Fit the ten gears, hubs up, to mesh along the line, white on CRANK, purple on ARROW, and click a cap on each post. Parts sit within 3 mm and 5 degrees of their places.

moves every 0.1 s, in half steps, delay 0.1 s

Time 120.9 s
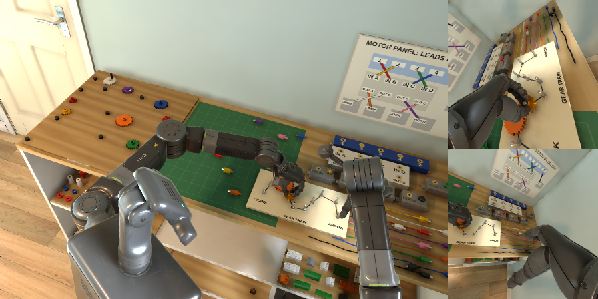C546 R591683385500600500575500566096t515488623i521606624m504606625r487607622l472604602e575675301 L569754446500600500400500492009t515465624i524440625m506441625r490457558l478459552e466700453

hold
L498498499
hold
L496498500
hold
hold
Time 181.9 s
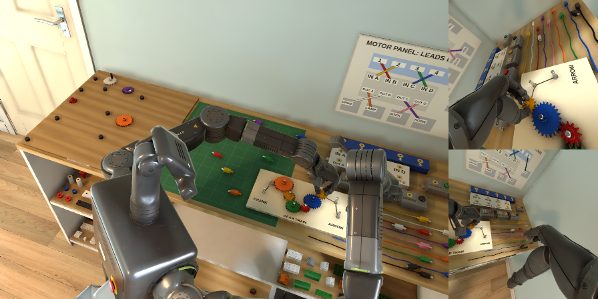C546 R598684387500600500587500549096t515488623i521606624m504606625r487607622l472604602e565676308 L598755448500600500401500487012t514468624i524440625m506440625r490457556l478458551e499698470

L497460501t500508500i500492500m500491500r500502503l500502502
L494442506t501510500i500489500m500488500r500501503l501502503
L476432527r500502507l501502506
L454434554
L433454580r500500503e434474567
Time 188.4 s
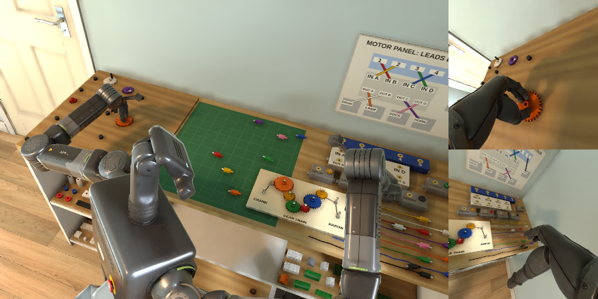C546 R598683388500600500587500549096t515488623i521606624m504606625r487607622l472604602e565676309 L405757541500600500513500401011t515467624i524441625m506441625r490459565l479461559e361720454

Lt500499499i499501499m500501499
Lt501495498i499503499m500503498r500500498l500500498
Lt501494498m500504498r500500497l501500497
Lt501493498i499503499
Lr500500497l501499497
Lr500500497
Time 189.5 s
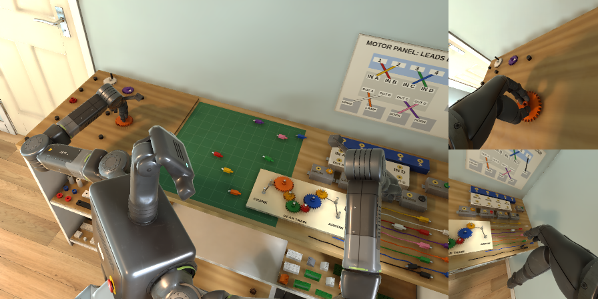C546 R598683388500600500587500549096t515488623i521606624m504606625r487607622l472604602e565676309 L405755541500600500513500401008t515466624i524443625m506442625r490459558l479460553e361720454

L537408497502512501500e513482536
L566412497500516500500t500494499r499499499l500499499e521478553
L595434499500520500500e530476561
L614462499500522500500e537476566
L623486497500522500500e541476566
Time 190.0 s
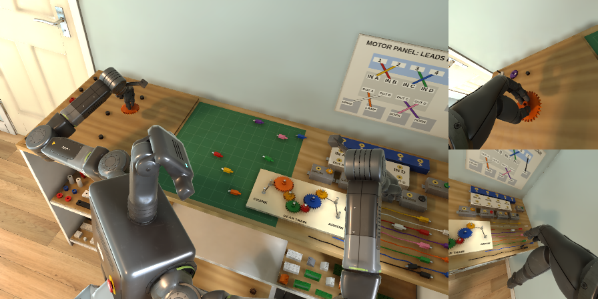C546 R598683387500600500587500549096t515488623i521606624m504606625r487607622l472604602e565676309 L419737541500600500501500400008t515466624i524443625m506442625r490458557l478458551e366715466

L626496495500524500500e545476564
L627496493500526500500e549472564
L626498492500526500500e555472563
L625498489500526500500e559470561
L625498486500528500500e564470557
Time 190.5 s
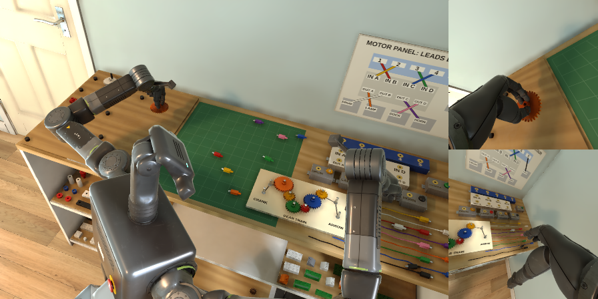C546 R598683388500600500587500549096t515488623i521606624m504606625r487607622l472604602e565676309 L450736540500600500480500402008t515466624i524443625m506442625r490458556l478458551e379708482

L626496485501528498500e564470552
L622496483501528498500e571472549
L622496480501528498500
L622496475500530500500
L622496471500532500500
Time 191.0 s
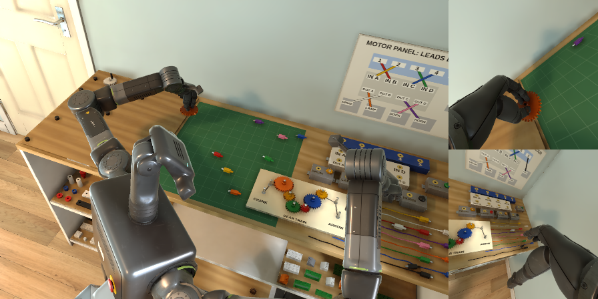C546 R598684388500600500587500549096t515488623i521606624m504606625r487607622l472604602e565676309 L481736536500600500457500410008t515466624i524443625m506442625r490458556l478458551e397701494

L620496467501532498500
L619496462501530498500e583474529
L616496459501530498500e585474523
L615496452501532498500e588476518
L613498448501532498500e589482513
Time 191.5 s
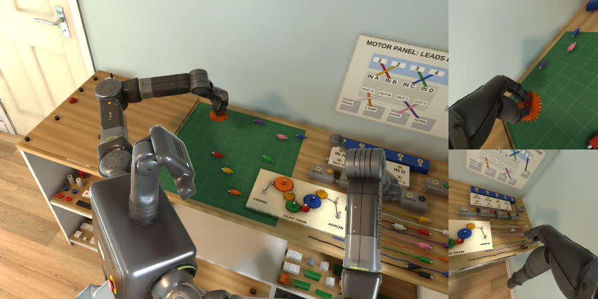C546 R598683388500600500587500549096t515488623i521606624m504606625r487607622l472604602e565676309 L510736529500600500435500424008t515466624i524443625m506442625r490458556l478458551e418695501

L613496444501532498500e589484509
L608496441500530500500e592486504
L607496435500530500500t499494498r500499499e595488499
L603496430501530498500e591490494
L602496425501530498500e595492489
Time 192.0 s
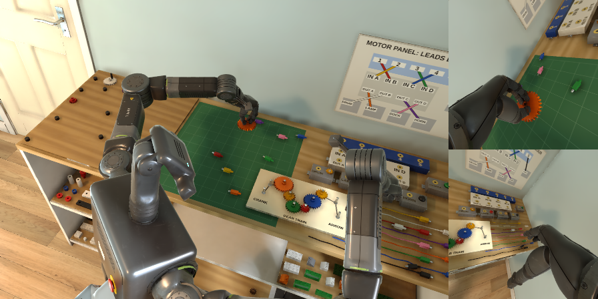C546 R598683388500600500587500549096t515488623i521606624m504606625r487607622l472604602e565676308 L538736515499600500417499444008t515465624i524443625m506441625r490457556l478458551e441691502

L599496423501530498500e591492484
L596496419498530499500
L593498417498528499500
L590498413500528500500
L590498410501526498500e590498462
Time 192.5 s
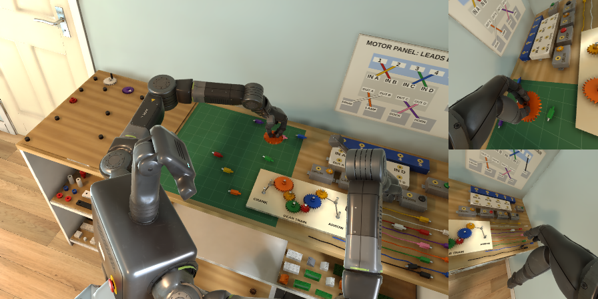C546 R598684387500600500587500549096t515488623i521606624m504606625r487607622l472604602e565676308 L562736496499600500406499466008t514466624i524443625m506441625r490457556l478458551e463691496

L586496408501526498500e589498457
L582496408501524498500e585500452
L579496405501524498500e586502446
L580498404500522500500
L578498403498522499500
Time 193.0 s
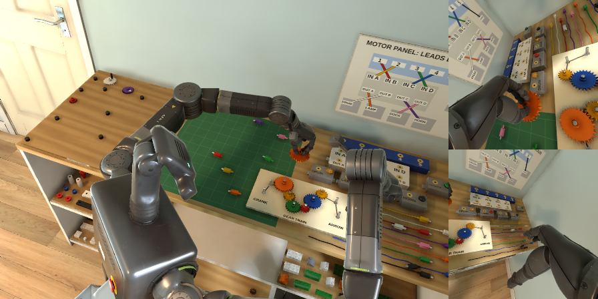C546 R598684387500600500587500549096t515488623i521606624m504606625r487607622l472604602e565676308 L583736474500600500401500487008t514466624i524443625m506441625r490457556l478458551e484690484

L576498402498520499500
L574498402501516498500
L572500401501512498500e577506404
L564510410501508498500e567508405
L552520429e552514414
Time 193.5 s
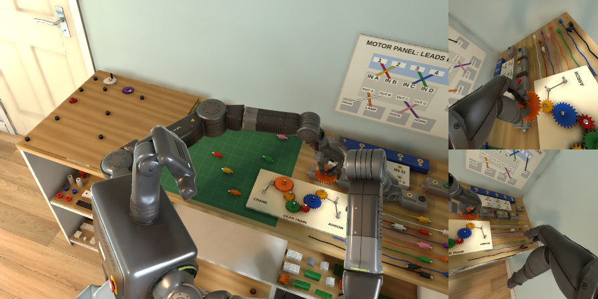C546 R598684387500600500587500549096t515488623i521606624m504606625r487607622l472604602e565676308 L603737450499600500400499501008t514466624i524443625m506441625r490457556l478458551e503692464

L536530450
L522534469
L510532485
L502524494
L497518498
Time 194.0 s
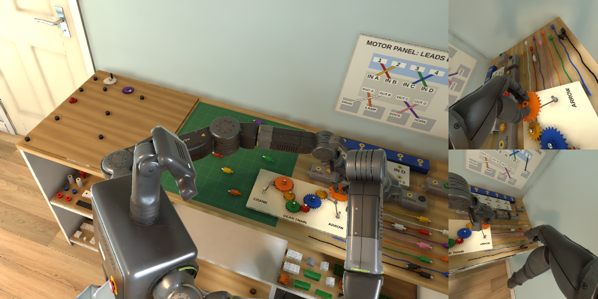C546 R598684387500600500587500549096t515488623i521606624m504606625r487607622l472604602e565676309 L610744440500600500400500502008t514466624i524443625m506441625r490457556l478458551e509697454

L496512500
L497506501
L497502501
hold
hold
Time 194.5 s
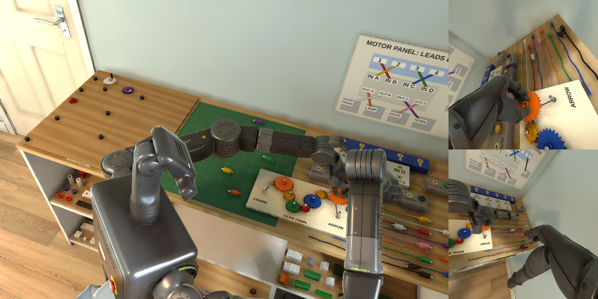C546 R598684387500600500587500549096t515488623i521606624m504606625r487607622l472604602e565676308 L610747440500600500400500502008t514466624i524443625m506441625r490457556l478458551e509698454

Lt501494498i500502500m500505498
hold
hold
hold
hold
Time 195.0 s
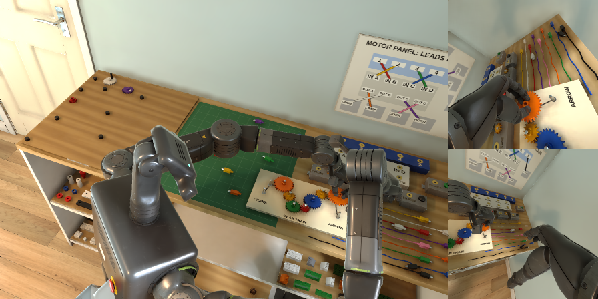C546 R598684387500600500587500549096t515488623i521606624m504606625r487607622l472604602e565676308 L610747440500600500400500502008t515466624i524443625m506442625r490457556l478458551e509698454

L493496503
hold
L493496503
hold
hold
L496500500495502497500
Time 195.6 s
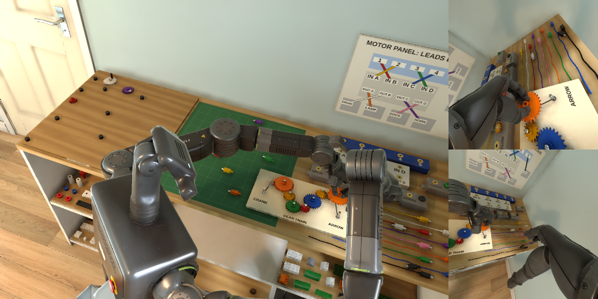C546 R598684387500600500587500549096t515488623i521606624m504606625r487607622l472604602e565676308 L610747440500600500400500502008t515466624i524443625m506442625r490457556l478458551e508698455

L494504501492502495500
L493508503493502496500
L494510501
L497512498
L497516501
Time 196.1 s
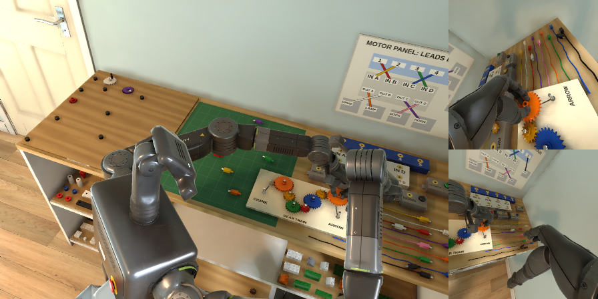C546 R598684387500600500587500549096t515488623i521606624m504606625r487607622l472604602e565676308 L610749440502600497400502503008t515466624i524443625m506442625r490457556l478458551e507701457

L497518501
L497520501
L496516500
L496510500
L497502501
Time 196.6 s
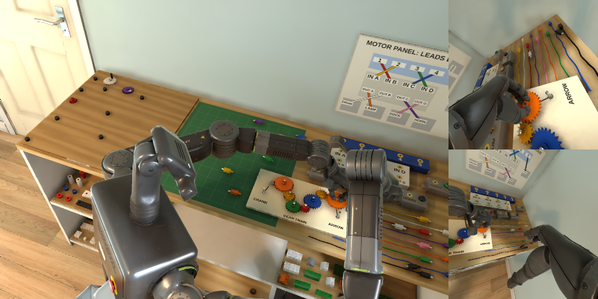C546 R598684387500600500587500549096t515488623i521606624m504606625r487607622l472604602e565676308 L610754440502600497400502503008t515466624i524443625m506442625r490457556l478458551e507703457

L497500501
hold
hold
L496502500t500497499i500501499m500502499
L496504500t500499500i500499500m500501500
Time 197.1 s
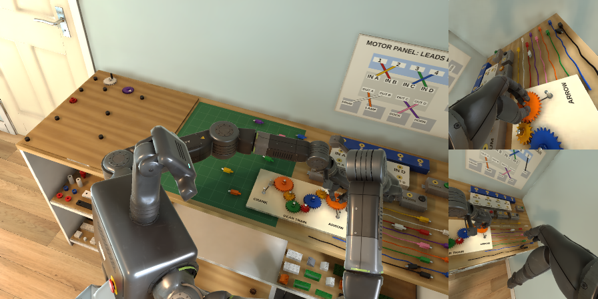C546 R598684387500600500587500549096t515488623i521606624m504606625r487607622l472604602e565676308 L610755440502600497400502503008t515466624i524443625m506442625r490457556l478458551e507703457

L496504500t500501500m500499500
Lt500502500i500498500m500498500
L497492501t500502500i500498500m500498500
L496482502t500503500i500497500m500497500
L497460501t500509500i500489500m500491500r500501504l500501502
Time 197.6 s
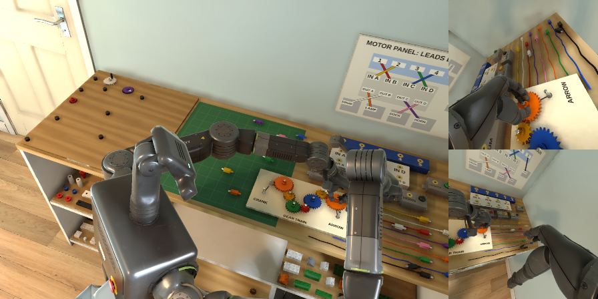C546 R598684387500600500587500549096t515488623i521606624m504606625r487607622l472604602e565676308 L610754440502600497400502503014t515469624i524440625m506439625r490457556l478458551e507703457

L492442505t500511500i500487500m500489500l501502505
L470430521t500508500i499490500r500503504l500501504e479458537
L441432541r500501505e456454574
L417450561r500501505l500500502e434464598
L401476570r500500504e418486604
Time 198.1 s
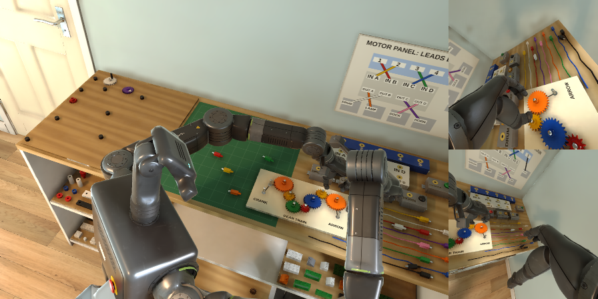C546 R598684387500600500587500549096t515488623i521606624m504606625r487607622l472604602e565676309 L601741447503600497400503503036t515479624i524427625m506428625r490460563l478460556e499694470

L397492577l501500502e410494597
L396498574499498502500r500500501e408498586
L398498575499492502500r500500501l500500502e405496575
L396500574499486502500e403498567
L398498575499482502500l500501501e403498557
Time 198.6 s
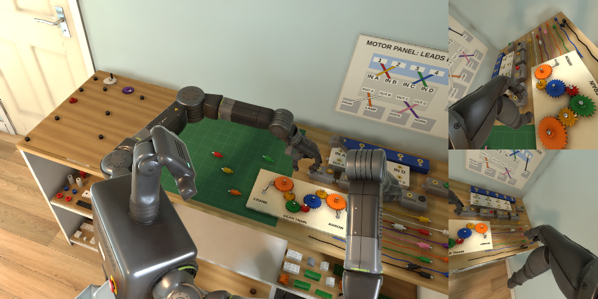C546 R598684387500600500587500549096t515488623i521606624m504606625r487607622l472604602e565676308 L576740465503600497400503498036t515479624i523427625m506428625r490460566l478460559e475693491

L395500576499478502500e400502550
L398496575499476502500e402496540
L396498574501474503500l501500500
L399496574501474503500
L397502572501472503500
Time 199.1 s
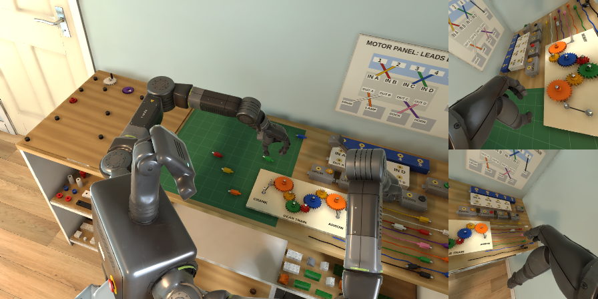C546 R598683387500600500587500549096t515488623i521606624m504606625r487607622l472604602e565675308 L551740483503600497403502478036t515479624i523427625m506428625r490460566l479461559e450693501

L399498574499472502500
L398498575501470503500
L399496574501470503500
L399498574501468503500
L400498572501468503500
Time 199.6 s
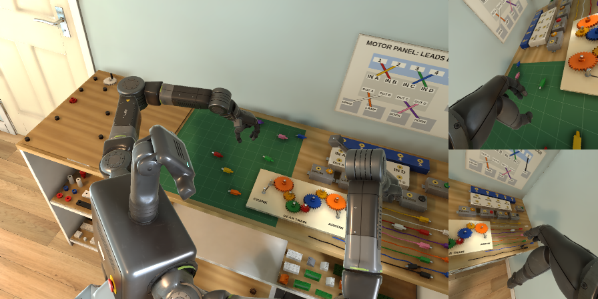C546 R598684388500600500587500549096t515488623i521606624m504606625r487607622l472604602e565676308 L526740501502600497411501454036t515479624i523427625m506428625r490460566l479461559e425696502

L400498572501468503500
L400498572501468503500
L399498574499466502500
L399498574500466500500
L399498574502466501500
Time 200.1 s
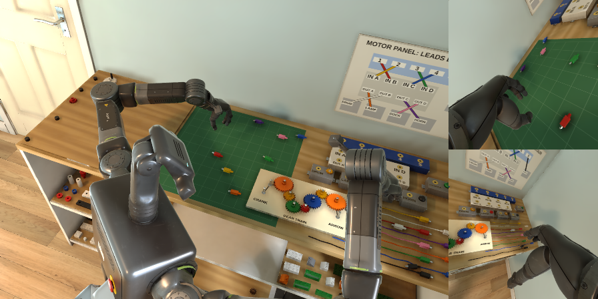C546 R598684388500600500587500549096t515488623i521606624m504606625r487607622l472604602e565676308 L501740519502600498428500431036t515479624i523427625m506428625r490460566l479461559e404699497

L399498571501466503500
L400496572501466503500
L399496574501466503500e449514472
L399496574502466501500e455518474
Re502498501 L400496572502468501500e458516476
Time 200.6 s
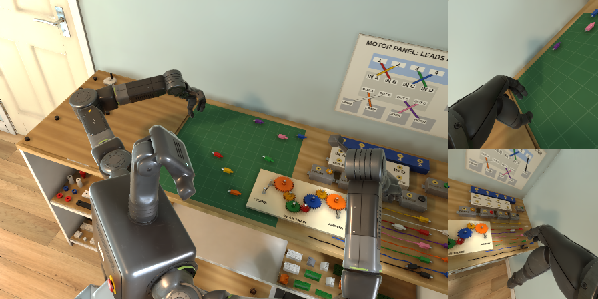C546 R598684388500600500587500549096t515488623i521606624m504606625r487607622l472604602e565676309 L477740537501600498451499413036t515479624i523427625m506428625r490460566l479461559e390703490

L400496572502468501500e464512478
L399496571502468501500e471510479
L399500571501468503500e477510483
L399496574502470501500
L402496573502472501500
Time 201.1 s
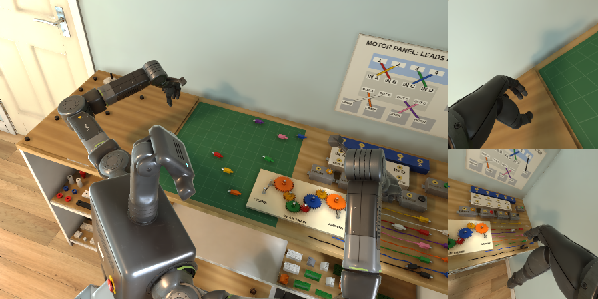C546 R598684388500600500587500549096t515488623i521606624m504606625r487607622l472604602e565676309 L452740556501600499475499403036t515479624i523427625m506428625r490460566l479461559e383705485

L397498572502472501500
L399496571502472501500
L399496571502474501500
L400496572502476501500e508500510
L400498572502478501500e515502514
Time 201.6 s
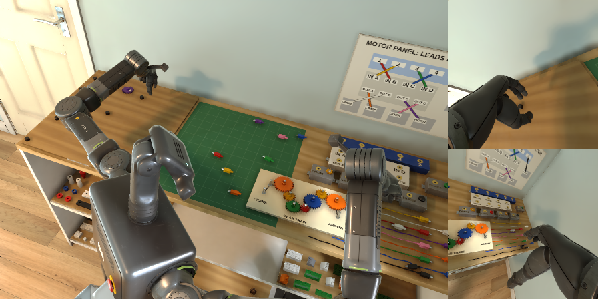C546 R598683388500600500587500549096t515488623i521606624m504606625r487607622l472604602e565676309 L427740574501600499498499400036t515479624i523427625m506428625r490460566l479461559e382705485

L402498573502480501500
L403502571502484501500
L407506569502490501500
L423520555
L443534542
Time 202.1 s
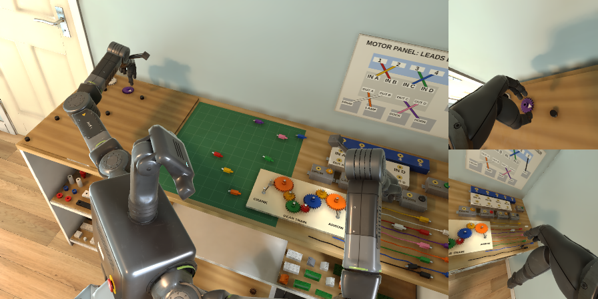C546 R598683388500600500587500549096t515488623i521606624m504606625r487607622l472604602e565676308 L404742590501600499509499400036t515479624i523427625m506428625r490460566l479461559e390703490

L465540525
L481536514
L491528504
L498520499
L499514497
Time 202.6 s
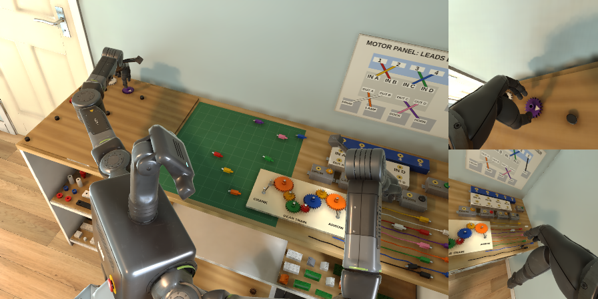C546 R598684388500600500587500549096t515488623i521606624m504606625r487607622l472604602e565676308 L399751594500600500509500400036t515479624i523427625m506428625r490460566l479461559e393702492

L502510497
hold
hold
L499496497
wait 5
L502496494
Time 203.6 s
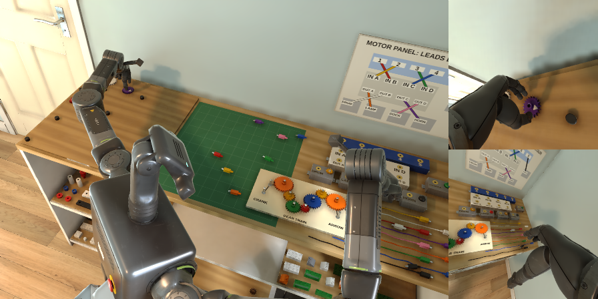C546 R598683388500600500587500549096t515488623i521606624m504606625r487607622l472604602e565676308 L399753594500600500509500400036t515479624i523427625m506428625r490460566l479461559e393702492

L503496492
L502496494
hold
hold
L501508498t500497500i500504500m500504500
L500518500t500492500i500509500m500509500
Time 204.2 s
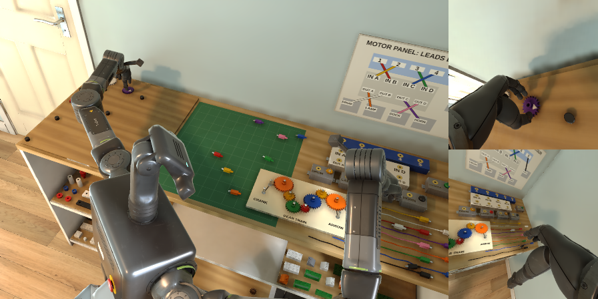C546 R598683388500600500587500549096t515488623i521606624m504606625r487607622l472604602e565676308 L399753594500600500509500400035t515478624i523428625m506429625r490460566l479461559e393703492

L498522499t500489500i500512500m500512500
L498516499t500490501i500512500m500512500
L499508497t500491501i500505500m500505500
Lt500497500i500504500m500503500
Lt500499500i500501500
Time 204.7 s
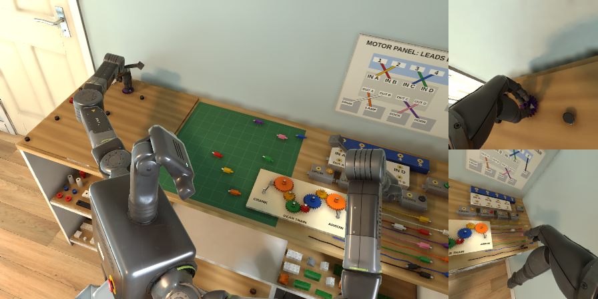C546 R598683387500600500587500549096t515488623i521606624m504606625r487607622l472604602e565676309 L399756594500600500509500400011t515467625i524441626m507440626r490460566l479461559e393703492

Lt500496498i500503499m500505498r500500499
Lt501491497i499504498m499506497r500500497l500500497
Ll501500497
Lm500505498r500500497
Lr500500497l501499498
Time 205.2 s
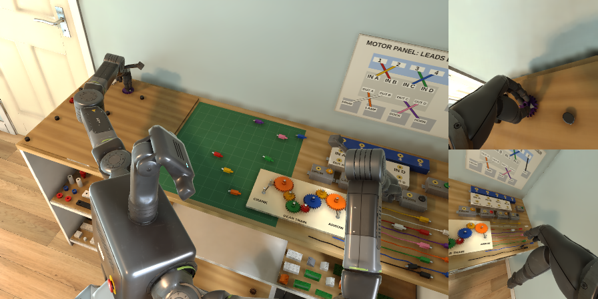C546 R598683388500600500587500549096t515488623i521606624m504606625r487607622l472604602e565676309 L399757594500600500509500400008t515466624i523443625m506442625r490460562l479460556e394703492

hold
L499494497t500492498r500500497l500500498
L499482497r500500497l500500498
L507456493
L517426485502506501500r500499497l500499498
L536416469502512501500
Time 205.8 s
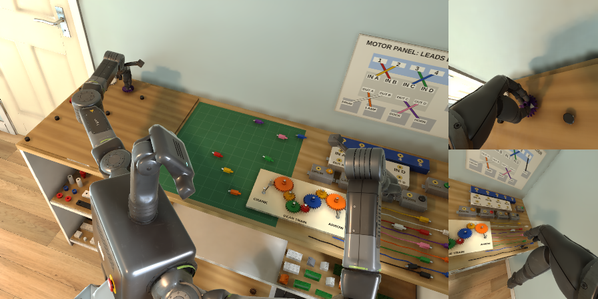C546 R598683388500600500587500549096t515488623i521606624m504606625r487607622l472604602e565676309 L401750593500600500508500400008t515466624i523443625m507442625r490460558l479460553e392702491

L560428450500516500500
L584452437500518500500r500499499l500499499e463514477
L596474430500518500500e468516480
L601492426498520499500e476514482
L603498423498520499500r499498499e482508487
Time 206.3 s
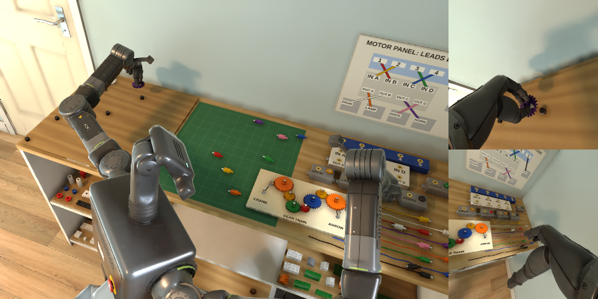C546 R598683388500600500587500549096t515488623i521606624m504606625r487607622l472604602e565676309 L420739580500600501493501400008t515466624i523443625m507442625r490459557l478458551e384705486

L603502423498522499500
L603500423498524499500
L603500423498524499500
L602498425498524499500
L602498425498526499500
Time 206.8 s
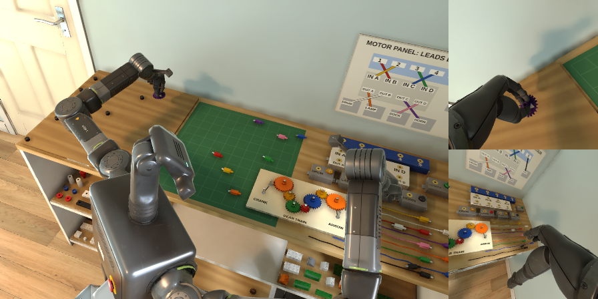C546 R598683388500600500587500549096t515488623i521606624m504606625r487607622l472604602e565676309 L445740562500600501475501403008t515466624i523443625m507442625r490457556l478458551e382705484

L600498424498526499500
L601498422500526500500
L599498423500526500500
L600496421500528500500
L599496423498528499500
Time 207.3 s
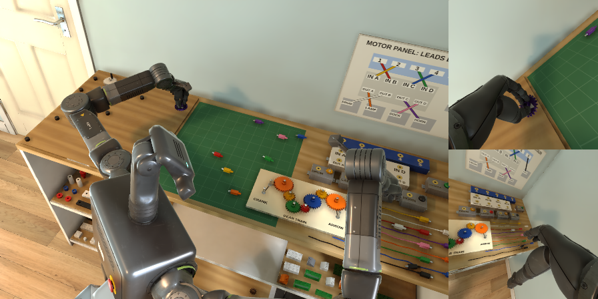C546 R598684388500600500587500549096t515488623i521606624m504606625r487607622l472604602e565676309 L470740544500600501454500411008t515466624i523443625m507442625r490457556l478458551e388703489

L600496421498528499500
L597498422498528499500
L595498421500528500500
L598496420500528500500
L599496418501528498500e566484530
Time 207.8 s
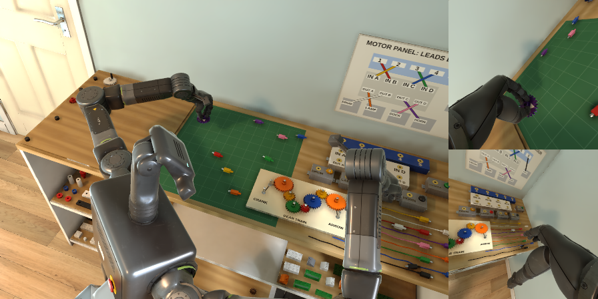C546 R598684388500600500587500549096t515488623i521606624m504606625r487607622l472604602e565676309 L494740525500600500434500425008t515466624i523443625m507442625r490457556l478458551e400701496

L597498417500528500500e572478529
L593496419500528500500
L593496419500528500500
L593496419499528497500
L595498418499528497500
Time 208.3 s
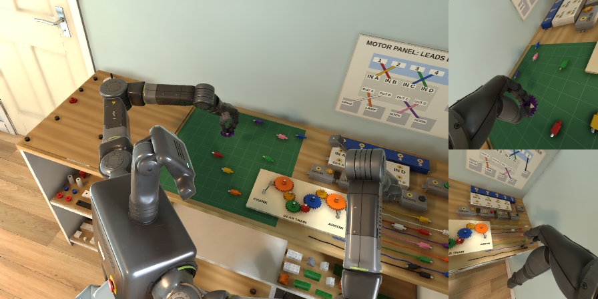C546 R598684388500600500587500549096t515488623i521606624m504606625r487607622l472604602e565676309 L518740506500600500418500443008t515466624i523443625m507442625r490457556l478458551e420696501

L593498417500528500500e595484508
L593496417500528500500e599478501
L593496417500526500500
L594496415501526498500
L592498414501526498500
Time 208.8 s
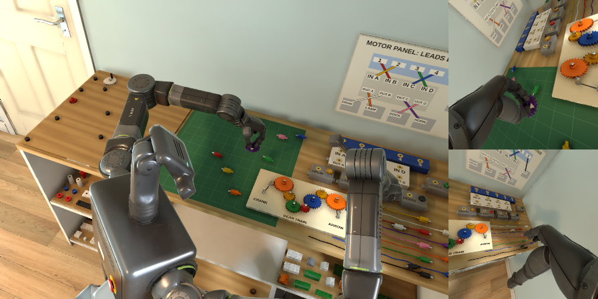C546 R598684387500600500587500549096t515488623i521606624m504606625r487607622l472604602e565675308 L542740486499600500407500463008t515466624i523443625m507442625r490457556l478458551e444692501

L592498414499524497500
L591498416498524499500e601494471
L589498415500522500500e598490465
L590496413500522500500t499492498i500502500m499506498e598492458
L590496413501522498500e598500450
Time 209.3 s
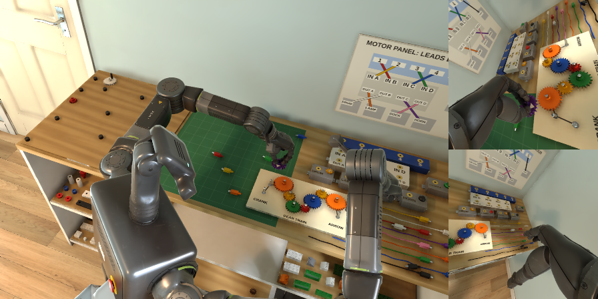C546 R598684387500600500587500549096t515488623i521606624m504606625r487607622l472604602e565676308 L565740465499600500402499482008t515466624i524443625m507442625r490457556l478458551e469691494

L589496415499522497500e597504443
L589498415499520497500e592504437
L588498416500518500500
L588498413500516500500
L588496413501514498500
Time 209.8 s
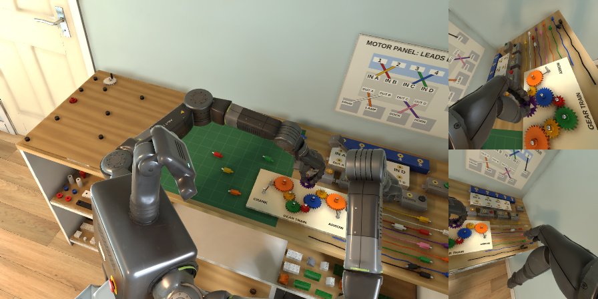C546 R598684387500600500587500549096t515488623i521606624m504606625r487607622l472604602e565676308 L587740445499600500400499499008t515466624i524443625m506442626r490457556l478458551e492692478

L587498415499510497500
L579500424
L565508435e557510406
L549514453
L534520469
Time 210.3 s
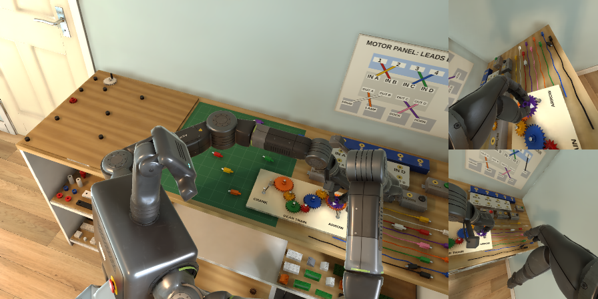C546 R598684387500600500587500549096t515488623i521606624m504606625r487607622l472604602e565675308 L606742427499600500400499504008t515466624i524443625m506442626r490457556l478458551e507695456

L519522481
L508520491
L501516498
L497512501
L496506502
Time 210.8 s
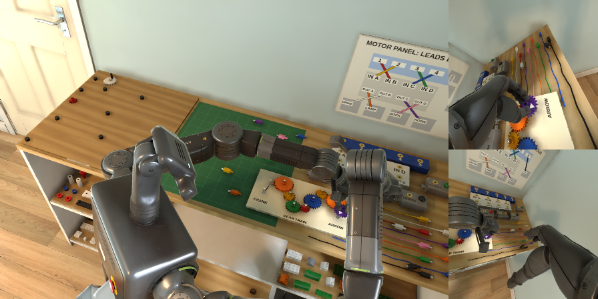C546 R598684387500600500587500549096t515488623i521606624m504606625r487607622l472604602e565675309 L609747424500600500400500503008t515466624i524443625m506442626r490457556l478458551e510698451

hold
hold
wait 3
L494498501
L493498503
hold
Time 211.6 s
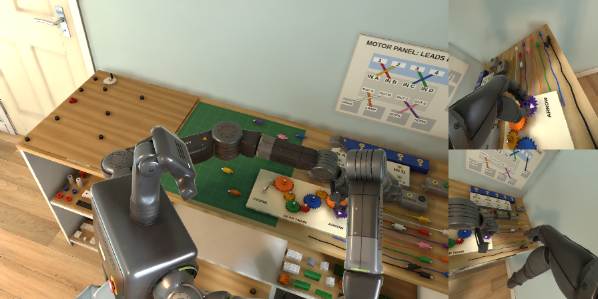C546 R598684387500600500587500549096t515488623i521606624m504606625r487607622l472604602e565676308 L609747425500600500400500503008t515466624i524443625m506442626r490457556l478458551e509698452

hold
hold
L496498502
L496500502500502500500
L496506502
L496510500
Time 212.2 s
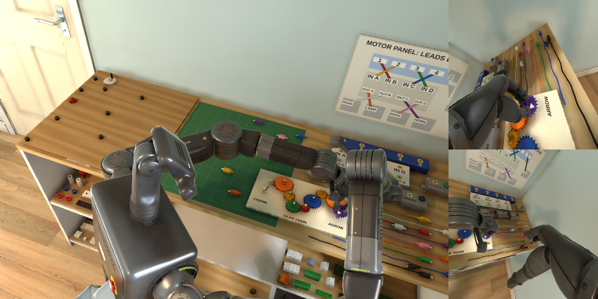C546 R598684387500600500587500549096t515488623i521606624m504606625r487607622l472604602e565676308 L609748425500600500400500504008t515466624i524443625m506442626r490457556l478458551e509699452

L496514500
L497518501
L497520501
L497518501
L497512501
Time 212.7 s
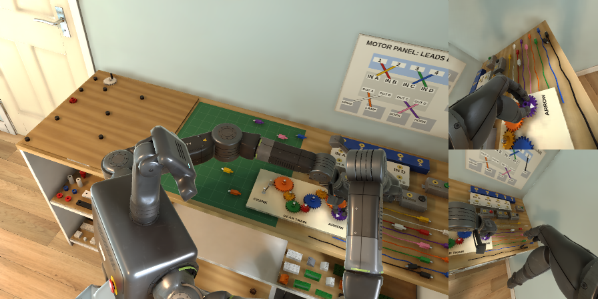C546 R598684387500600500587500549096t515488623i521606624m504606625r487607622l472604602e565676308 L609753425500600500400500504008t515466624i524443625m506442626r490457556l478458551e509701452

L496510502
hold
hold
hold
L497502501t499494498m500504498
L497504501t500498500i500501500m500501500
